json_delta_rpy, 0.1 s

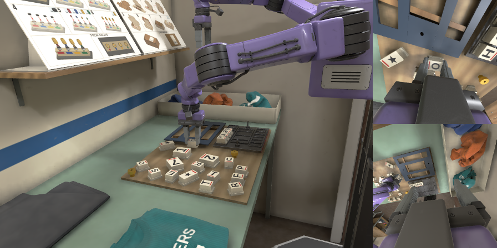R 597 -215 399, 0 0 -100, 0 -100 0, 94. L 528 98 48, 0 0 -100, -99 -16 0, 33. Base. Camera 118 952 452, 43 -84 -33, -90 -44 -5

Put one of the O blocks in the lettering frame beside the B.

{"left": {"position": {"x": -1.0, "y": -1.7, "z": 7.8}, "rotation": {"roll": 0.0, "pitch": 0.0, "yaw": -1.3}, "grip": 0.25}}
